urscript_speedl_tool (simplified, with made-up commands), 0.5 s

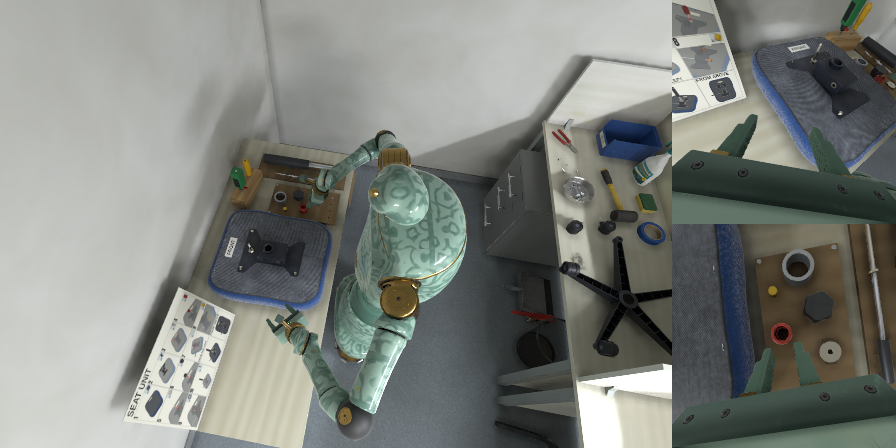R -61 1428 864, -37 93 3, 9 0 100, 28. L -151 1331 331, -50 64 59, 76 1 64, 72. Base. Camera 1517, 4 88 47, 100 -4 0

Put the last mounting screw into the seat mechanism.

right: speedl(in_tool([-0.183, 0.127, -0.017, -0.05, 0.01, 0.13]), a=5)
right: rq_move(190)
left: speedl(in_tool([0.000, 0.000, 0.000, 0.00, 0.00, 0.00]), a=5)
left: rq_move(88)
set_base([0.000, 0.000, 0.000])
